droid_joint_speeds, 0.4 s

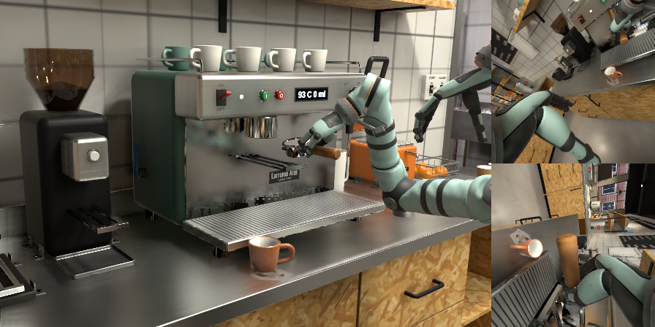R joints 56 61 18 113 115 -139 22, 504 -387 1159, 45 -42 -79, 70 71 2, 0, tips 13 33 104, 18 41 104, 2 46 105. L joints 163 42 -77 104 -100 115 -120, 276 -54 1255, 0 0 -100, -100 0 0, 81, tips 13 10 103, 18 -89 104, 3 -89 105. Torso joints 196. Camera 509 802 1371, 12 -97 -20, -99 -12 2

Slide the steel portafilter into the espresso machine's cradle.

[-0.05, -0.42, 0.38, -0.21, -0.38, 0.15, -0.40, 1.00, 0.000, 0.000, 0.000, 0.000, 0.000, 0.000, 0.000, 0.000, 0.000, 0.00, 0.00, 0.00, 0.00, 0.00, 0.00, 0.00, 0.00, 0.000, 0.000, 0.000, 0.000, 0.000, 0.000, 0.000, 0.000, 0.000, 0.000]
